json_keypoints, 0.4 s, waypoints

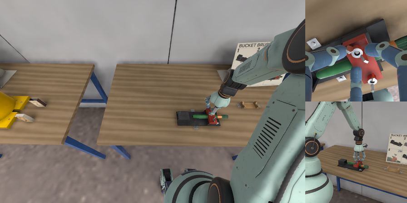R 391 -139 76, 0 0 -100, -82 -57 1, 32, tips 0 -23 146, 22 10 146, -21 12 146. Base. Camera 41 210 698, 54 0 -84, 0 -100 0
{"arm": {"points": [391.4, -138.3, 195.9, 412.1, -123.9, 75.7, 369.6, -153.3, 76.0], "thumb": [0.0, -23.4, 145.6], "index": [22.2, 9.9, 146.0], "middle": [-20.7, 11.9, 145.9]}, "base": [0.0, 0.0, 0.000]}

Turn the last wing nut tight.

{"arm": {"points": [392.5, -139.0, 230.0, 421.2, -119.4, 109.9, 363.2, -159.1, 110.1], "thumb": [0.0, -33.6, 146.3], "index": [29.2, 15.9, 146.5], "middle": [-28.4, 16.4, 146.8]}, "base": [0.0, 0.1, 0.000]}
